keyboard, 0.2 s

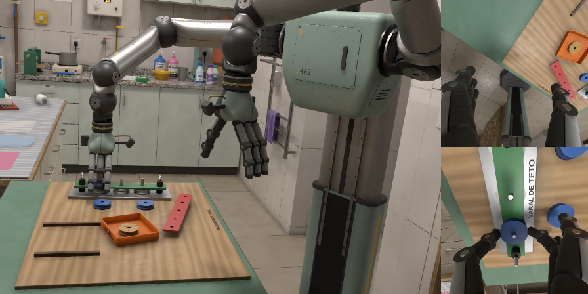R -319 467 1352, 0 100 0, 19 0 -98, 45, tips 0 -33 145, 23 81 144, 0 29 147, -23 79 145. L 44 264 956, 0 100 0, -71 0 71, 126, tips 0 76 145, 23 -74 147, 0 -74 147, -23 -74 147. Base. Camera 527, 2 24 97, 100 -9 0

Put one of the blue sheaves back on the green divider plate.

R> w1 middle 0 2 0
